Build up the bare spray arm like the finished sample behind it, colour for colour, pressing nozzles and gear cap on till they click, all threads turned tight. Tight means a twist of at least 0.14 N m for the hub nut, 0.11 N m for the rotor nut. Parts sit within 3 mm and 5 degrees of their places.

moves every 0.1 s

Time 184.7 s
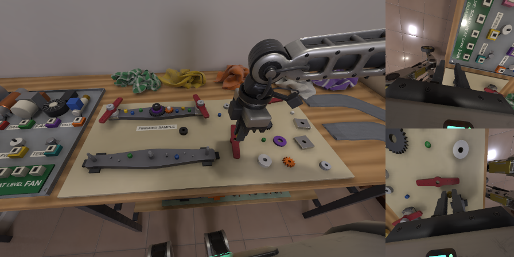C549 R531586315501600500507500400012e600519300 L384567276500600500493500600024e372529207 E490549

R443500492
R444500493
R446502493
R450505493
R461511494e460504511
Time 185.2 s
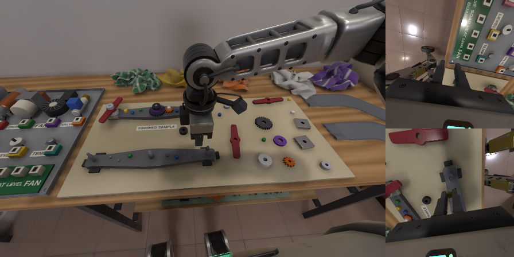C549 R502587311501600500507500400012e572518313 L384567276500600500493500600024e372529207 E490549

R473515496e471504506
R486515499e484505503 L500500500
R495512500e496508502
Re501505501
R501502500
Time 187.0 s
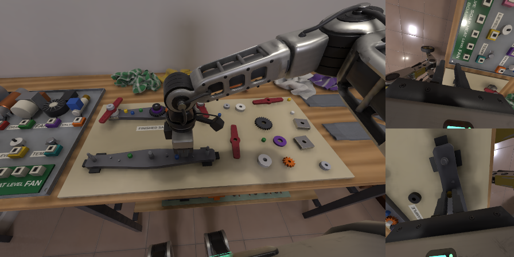C549 R494599310500600500507500400012e563524316 L384567276500600500493500600024e372529207 E490549

R500504500500478500500
R500504500500465500500
R500504500500492500500
R501504499499526500500e500501500
R501504499499528500500e500500500
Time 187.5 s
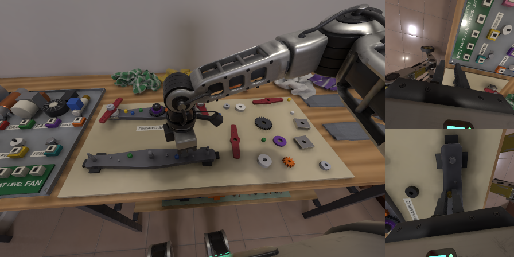C549 R494599310500600500517500401012e563524316 L384568276500600500493500600024e372529207 E490549

hold
hold
hold
R501505500500493500500
R500507500500487500500
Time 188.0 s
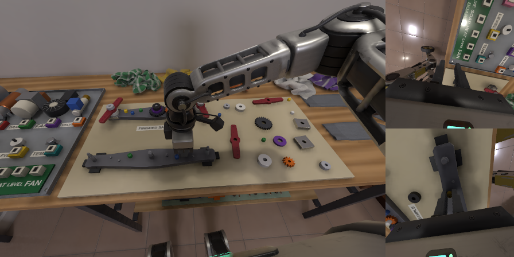C549 R494599310499600500510500401012e563524316 L384567276500600500493500600024e372529207 E490549

R500508500500496499500
R501511500499509499500
R501513500499510500500
R501515500
hold
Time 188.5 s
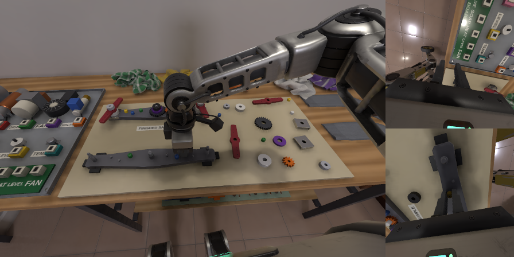C549 R493600310499600500507500400012e563525316 L384568276500600500493500600024e372529207 E490549

R502513500
R502508500500500499500
R502504500
R502501500
R502499500
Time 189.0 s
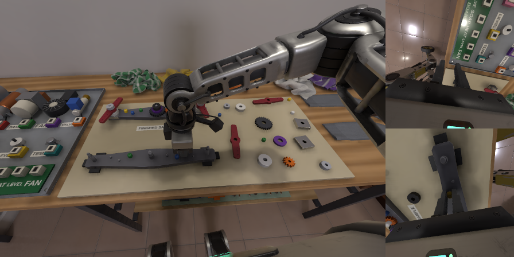C549 R494600310500600500507500400012e563524316 L384567276500600500493500600024e372529207 E490549

hold
hold
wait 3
R500501500
R500503500
R500503500500500503500
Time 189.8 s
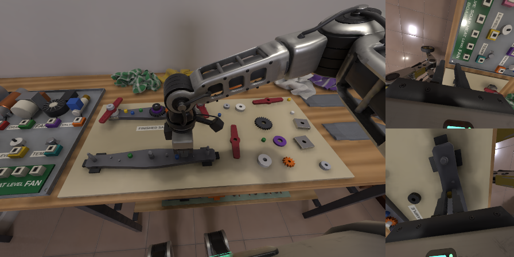C549 R494600310500600500507500400012e563525316 L384567276500600500493500600024e372529207 E490549

R500502500499500507500
R500502500499500509500
R500502500499500508500
R500502500500500508500
R501502500500500508510
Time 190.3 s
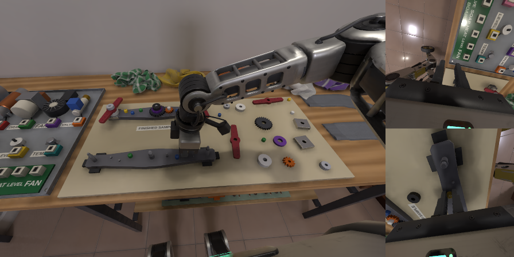C549 R494600310485599499507501400012e571527314 L384567276500600500493500600024e372529207 E490549

R501502500499500505508
hold
R499500500
hold
R500496500501500495500
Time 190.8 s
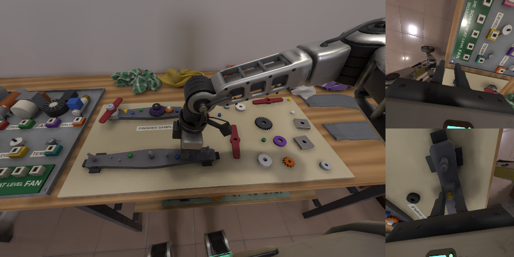C549 R494600310483598498507500400021e574528314 L384567276500600500493500600024e372529207 E490549

R500491500501500490500
R499488500501500487500
R500490500501500488500
R500494500501500493500
R500498500
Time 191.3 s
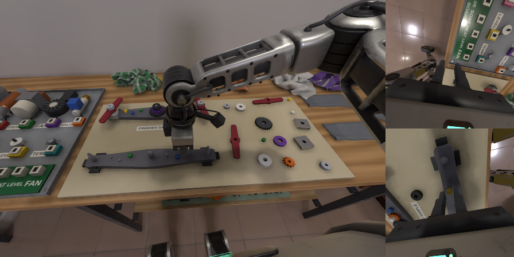C549 R494596309500600500507500400020e564523315 L384567276500600500493500600024e372529207 E490549

hold
R500500500500500500480
hold
hold
hold
hold
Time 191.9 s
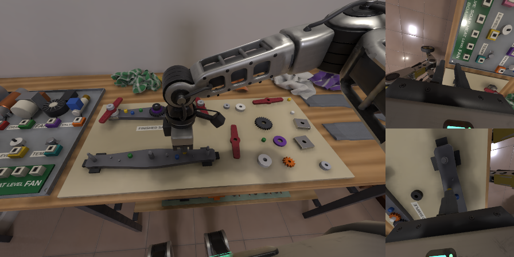C549 R494595310500600500507500400000e564523315 L384567276500600500493500600024e372529207 E490549

R500503500
R500507500
R500509500e497500500
R501512500e497502500
R501515500
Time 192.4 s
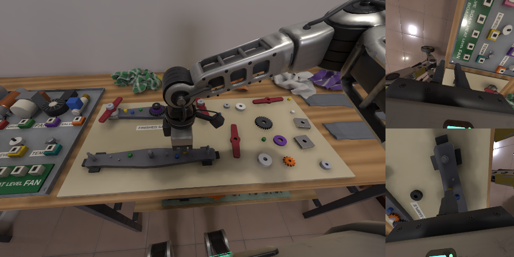C549 R493596310499600501507501400000e563521316 L384567276500600500493500600024e372529207 E490549

R502517499
R502519499
R502521499
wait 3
R503515499
R503508499
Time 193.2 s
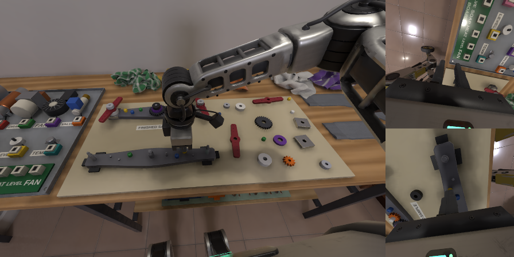C549 R493596310499600501507501400000e563522316 L384567276500600500493500600024e372529208 E490549

R502502499
R502496499499500499526
R502491499
R500489500
R500493500
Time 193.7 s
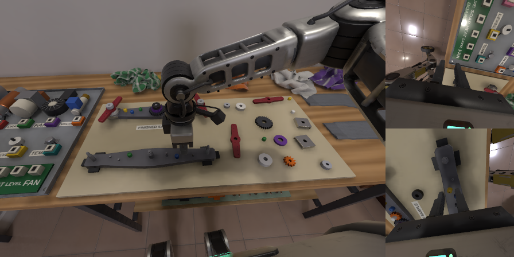C549 R494593310500600500507500400026e563520315 L384566276500600500493500600024e372529207 E490549

hold
hold
R500500500
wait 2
R500501500500495500500
R500501500500489500500
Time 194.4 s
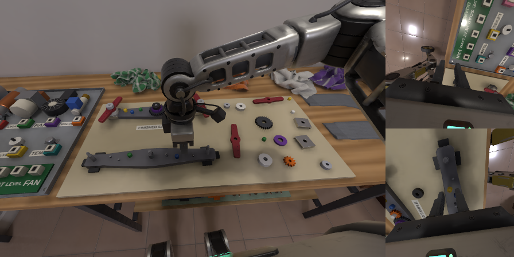C549 R494592310500600500512500401026e564520315 L384566276500600500493500600024e372529207 E490549

R500502500500484500500
R500502500500483500500
R500502500500482500500
R500501500500482500500
R500502500500482500500
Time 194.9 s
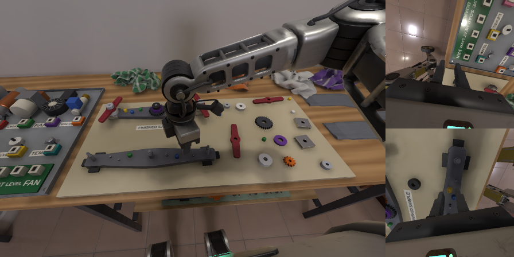C549 R494593310500600500542500409026e564521315 L384566276500600500493500600024e372529207 E490549

R501502500500482500500
R501502500500482500500
R500501499500482500500
R500502499500482500500
R500502500500482500500e499497500
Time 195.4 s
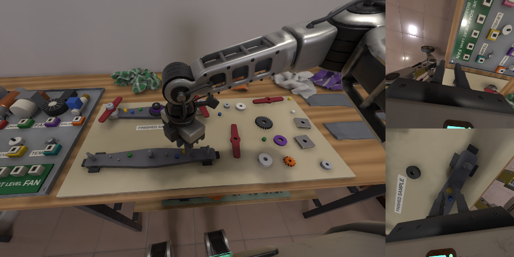C549 R494594309500600500570500429026e564522315 L384566276500600500493500600024e372529207 E490549

R500502500500484500500
R500501500500486500500
R500505500500492500500
R500507500
R500508500
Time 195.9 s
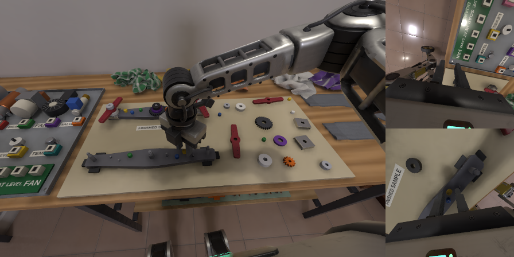C549 R494597309500600500581500441026e563522315 L384567276500600500493500600024e372529207 E490549

R500508500
hold
hold
hold
R500500500500500500474
hold
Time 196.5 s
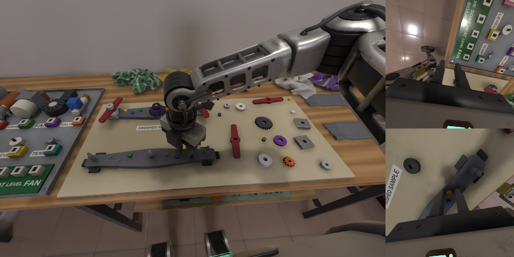C549 R494598309500600500581500441020e563523315 L384567276500600500493500600024e372529207 E490549

hold
hold
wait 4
R501501499
R502500499500503500500
R502500499499519500500
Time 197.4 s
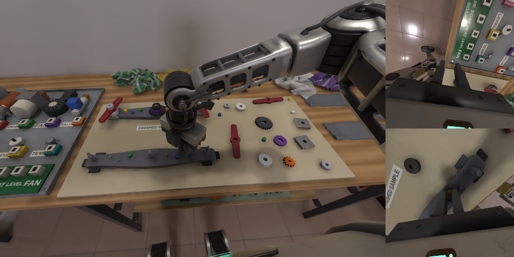C549 R494598309500600501580501440012e564523315 L384567276500600500493500600024e372529207 E490549

R501500499499531500500
R501501499500508499500
R501501499500477499500
R501501499500475500500
hold
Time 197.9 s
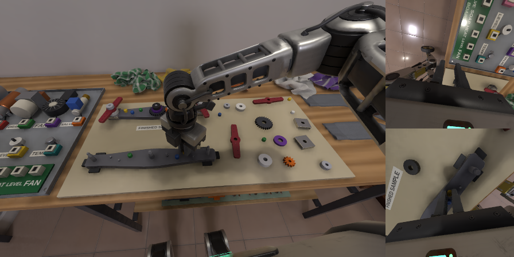C549 R494598309500600501580501439012e564524315 L384567276500600500493500600024e372529207 E490549

hold
hold
R501501500
R501501500499500499510
hold
hold
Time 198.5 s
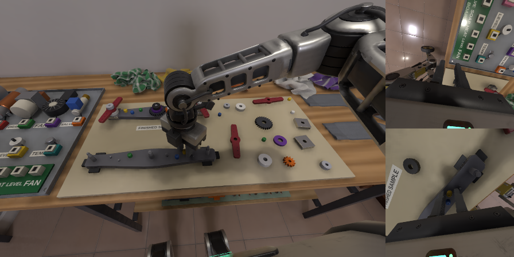C549 R494598309500600500580500441022e564524315 L384567276500600500493500600024e372529207 E490549

hold
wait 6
R500501500500500500497
hold
R500502500
R499502500500500500481
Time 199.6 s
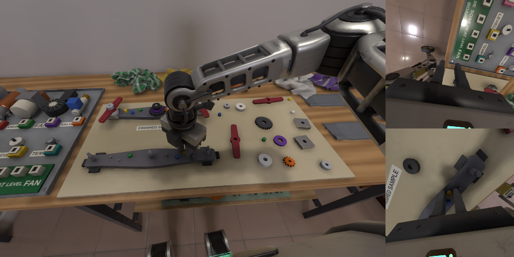C549 R494598309500600500580500441019e564524315 L384567276500600500493500600024e372529207 E490549

hold
R500501499
hold
R500501499500503500500
R500501499500522500500
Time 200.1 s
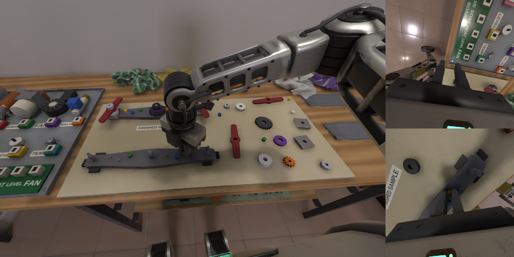C549 R494598309500600500580500439012e563524315 L384567276500600500493500600024e372529207 E490549

R500501499500535500500
R500501499500508500500
R500501499500474500500e499497500
R500501499500472500500
hold
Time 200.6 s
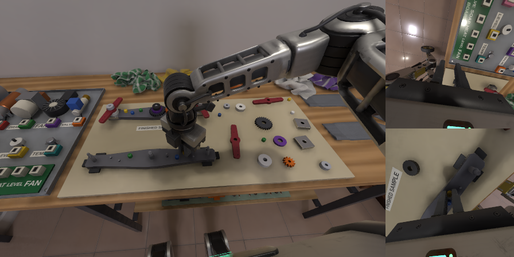C549 R494599309500600501579500439012e563524315 L384567276500600500493500600024e372529207 E490549

R500501500499497500500
hold
hold
R500502499
R500503499500504500500
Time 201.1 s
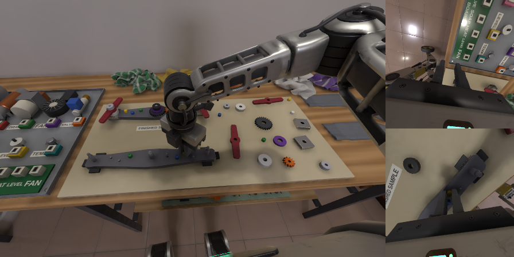C549 R494599309500600500581500441012e563524316 L384567276500600500493500600024e372529207 E490549

R500504499500520500500
R500504499500531500500
R500503499499508500500
R500504499499479500500
R500505499500484500500
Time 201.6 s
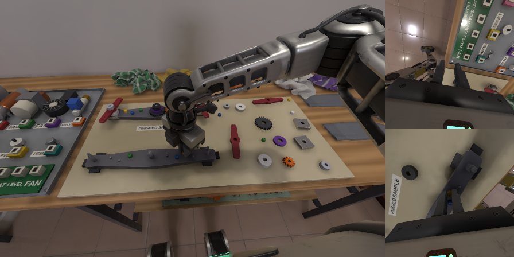C549 R494599309500600500574500433012e563525316 L384567276500600500493500600024e372529207 E490549

R500506499500502500500
R500508499499501500500
R500509499499491500500
R500509499499490500500
hold
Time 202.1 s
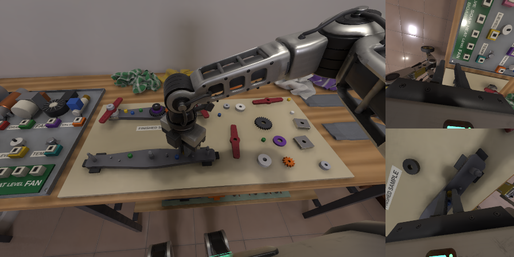C549 R494599310500600500580500440012e563525316 L384567276500600500493500600024e372529207 E490549

R500509499
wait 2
R500511499
R500513499
R500514499
R500515499
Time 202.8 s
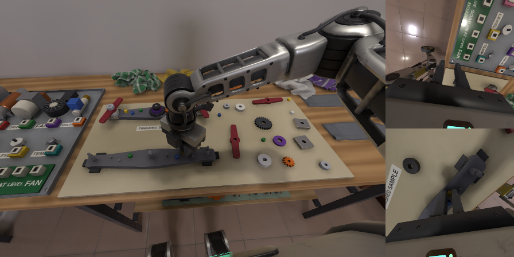C549 R494599310500600500581500441012e563525316 L384567276500600500493500600024e372529207 E490549

R500515499
hold
hold
R500507499
R500502499
R500499500
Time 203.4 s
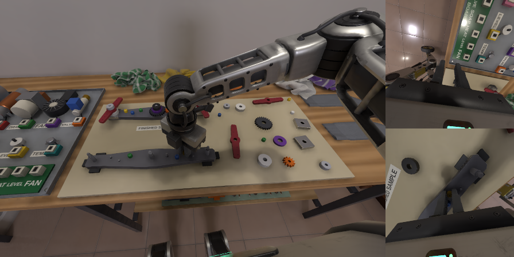C549 R494600309500600500581500441012e563525316 L384567276500600500493500600024e372529207 E490549

R500497500
hold
hold
hold
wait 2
R500501500
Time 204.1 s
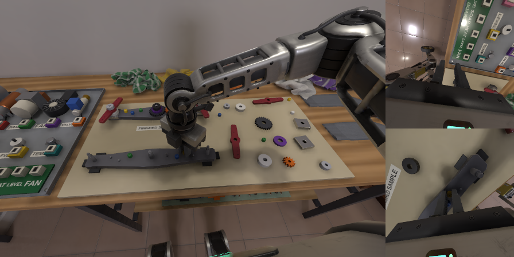C549 R494599309500600500581499441012e563525316 L384567276500600500493500600024e372529207 E490549

R500503500500500500510
R500502500500500500507
R500501500
hold
R500500500
R500497500
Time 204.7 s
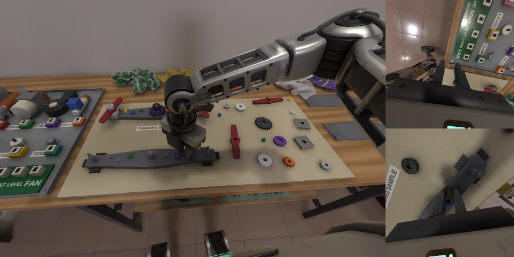C549 R494600309500600500581499441019e563525316 L384567276500600500493500600024e372529207 E490549

R500493500
R501489500
R503485501500501500500
R513479503500504500500e515485496
R526474506500507500511
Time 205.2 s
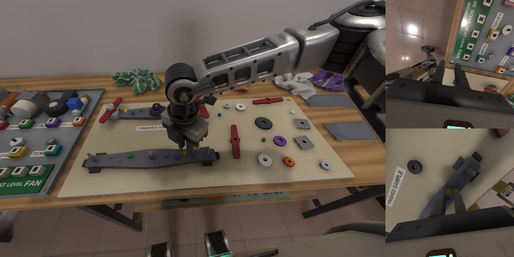C549 R497593310500600500579500439019e567521315 L384567276500600500493500600024e372529207 E490549

R540478509500510500500
R550487511500512500500
R554495512500513500500
R555498512500513500500
R555500513500513499500e548503472
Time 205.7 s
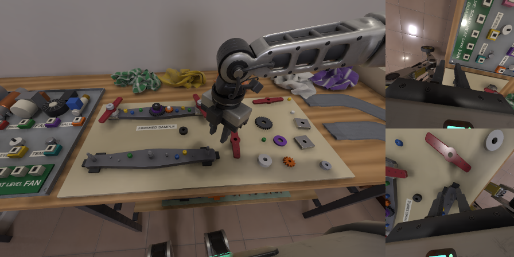C549 R522586315499600500564500424030e592518305 L384567276500600500493500600024e372529207 E490549

R555500513500513499500e544502469
R555500512500513500500e540505466
R555501512500513500500e537506464
R552504512500512499500
R547507511500511499500
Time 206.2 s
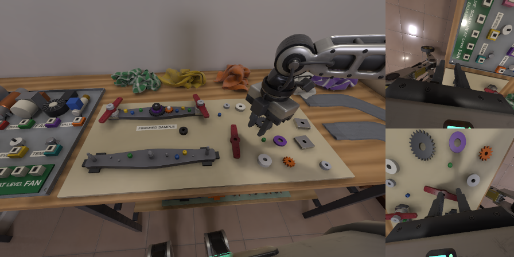C549 R551587322500600500545500411030e613521287 L384567276500600500493500600024e372529207 E490549

R536514508500509499500
R524518505500507500500
R511517503500505500500
R503512501
R500506500
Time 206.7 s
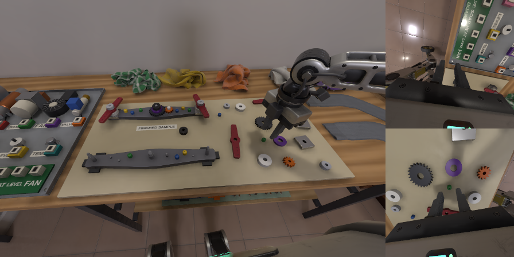C549 R562594324500600500534500406030e618525281 L384567276500600500493500600024e372529207 E490549

R500502500
hold
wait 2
R500505500
R499512501
R499518501
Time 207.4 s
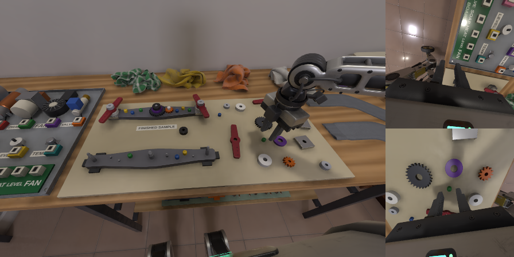C549 R562597325500600500534500406030e618526281 L384567276500600500493500600024e372529207 E490549

R499520500
R500516500
R500510500
R500504500
hold
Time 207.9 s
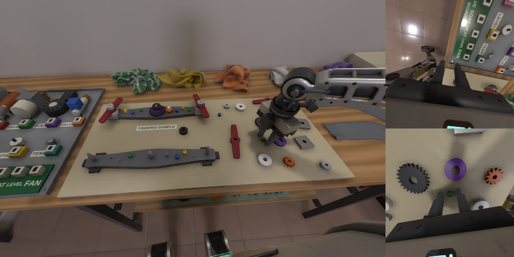C549 R562604325500600500534500406030e617528283 L384567276500600500493500600024e372529207 E490549

hold
R500500500500500500470
hold
hold
hold
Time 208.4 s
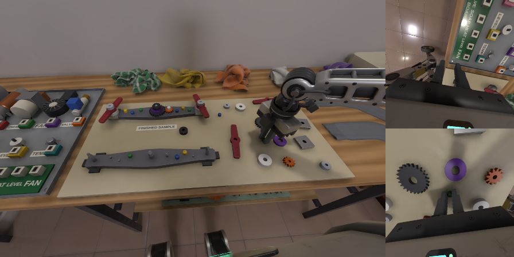C549 R562604325500600500534500406012e617528283 L384567276500600500493500600024e372529207 E490549

R500497500
R500491500
R496480499500501500500
R489469497500503500500
R478465494500505500500e492485509
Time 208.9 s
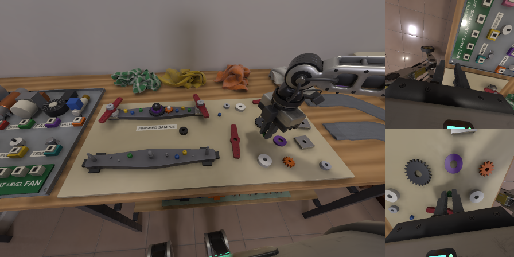C549 R559594324500600500531500405012e617526282 L384567276500600500493500600024e372529207 E490549

R465470490500506500500e487484517
R455479487500506500500
R450489485499506500500
R448496484499506500500
R447499484500506500500
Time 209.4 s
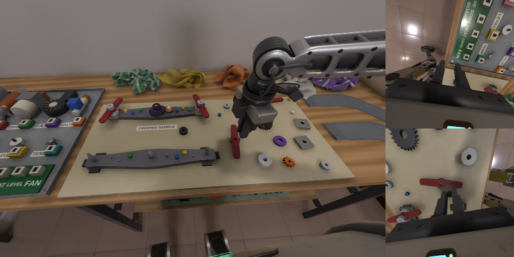C549 R534586316501600500521500402012e604520296 L384567276500600500493500600024e372529207 E490549

R447500484500506500500e457490531
R447500485500506501500
R448501486500506501500
R451504486500506501500
R460508488500505501500
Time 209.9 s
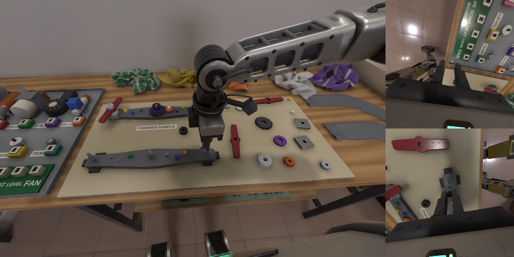C549 R507587309500600500510500401012e580517311 L384567276500600500493500600024e372529207 E490549

R471514491500504500500
R483516495
R493514498500501500500
R499508500
hold
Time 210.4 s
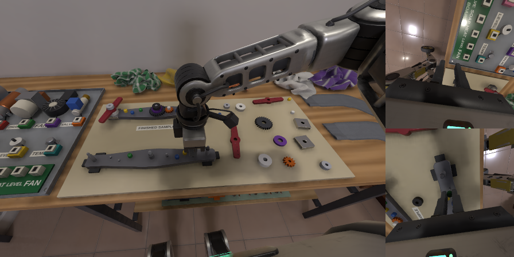C549 R501593307500600500507500400012e570520314 L384567276500600500493500600024e372529207 E490549

hold
R500500500
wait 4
R500503500
R500507499
R500509499
R500509500
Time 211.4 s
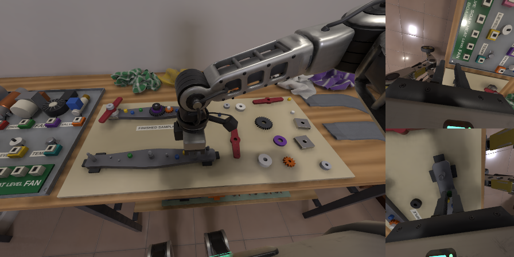C549 R501596307501600500507500400012e570522314 L384567276500600500493500600024e372529207 E490549

R500508500
R500507500
R500506500
R500505501500504500500
R500505500500522500500e499501500
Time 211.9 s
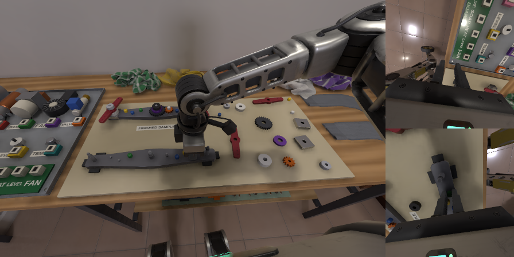C549 R501598307500600500502500400012e569523315 L384567276500600500493500600024e372529207 E490549

R500505500500535500500
R500504500500509500500
R500503500500474501500
R500503500500472501500
R500503500500488500500
